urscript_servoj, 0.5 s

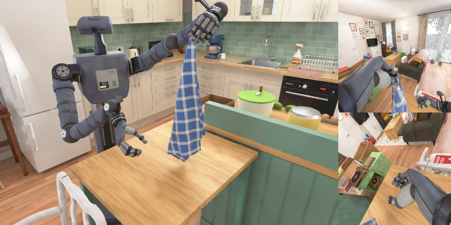R joints 37 8 -32 101 0 -81 120, 666 -54 195, 62 63 -47, 53 -77 -34, 36, tips 15 22 124, 21 72 126, 4 72 125, -12 73 122, -28 74 109. L joints 119 17 -81 9 140 -83 -16, 685 178 608, -4 -71 -70, -82 42 -39, 0, tips 11 -45 124, 23 -47 125, 4 -53 127, -13 -47 121, -28 -49 109. Torso joints 750. Base. Camera 1395 -362 679, -78 48 -40, 53 85 -2
servoj([0.6481, 0.1450, -0.5505, 1.7658, -0.0050, -1.4123, 2.1002]) # right
rq_move(160) # right
set_thumb([0.015, 0.022, 0.124]) # right
set_index([0.021, 0.072, 0.126]) # right
set_middle([0.004, 0.072, 0.125]) # right
set_ring([-0.012, 0.073, 0.122]) # right
set_little([-0.028, 0.074, 0.109]) # right
servoj([2.0711, 0.3032, -1.4157, 0.1625, 2.4423, -1.4535, -0.2800]) # left
rq_move(255) # left
set_thumb([0.011, -0.045, 0.124]) # left
set_index([0.023, -0.047, 0.125]) # left
set_middle([0.004, -0.053, 0.127]) # left
set_ring([-0.013, -0.047, 0.121]) # left
set_little([-0.028, -0.049, 0.109]) # left
set_torso([0.750])
set_base([0.000, 0.000, 0.0000])

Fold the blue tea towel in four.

servoj([0.6488, 0.1446, -0.5514, 1.7667, -0.0052, -1.4140, 2.0972]) # right
rq_move(161) # right
set_thumb([0.015, 0.021, 0.124]) # right
servoj([2.0715, 0.3044, -1.4165, 0.1636, 2.4418, -1.4537, -0.2785]) # left
set_thumb([0.019, -0.072, 0.110]) # left
set_index([0.019, -0.033, 0.117]) # left
set_middle([0.005, -0.042, 0.121]) # left
set_ring([-0.013, -0.047, 0.122]) # left
set_little([-0.028, -0.050, 0.109]) # left
set_base([0.000, 0.000, 0.0002])
